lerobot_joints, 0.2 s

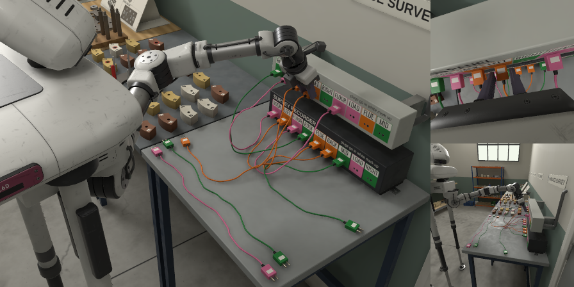R joints -39 100 79 83 -81 -77 -37, 918 -51 208, 50 -7 -86, -16 -99 0, 31. Torso joints 622. Base. Camera -122 -757 941, 54 58 -60, 73 -68 0
{"j1.pos": -38.7, "j2.pos": 100.4, "j3.pos": 79.4, "j4.pos": 82.8, "j5.pos": -80.9, "j6.pos": -77.5, "j7.pos": -37.1, "grip.pos": 28, "t1.pos": 621.7, "forward.pos": 0.0, "left.pos": 0.0, "turn_left.pos": 0.0}

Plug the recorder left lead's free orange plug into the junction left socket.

{"j1.pos": -38.8, "j2.pos": 100.4, "j3.pos": 79.4, "j4.pos": 82.8, "j5.pos": -81.1, "j6.pos": -77.6, "j7.pos": -37.0, "grip.pos": 34, "t1.pos": 621.7, "forward.pos": 0.1, "left.pos": 0.0, "turn_left.pos": 0.0}
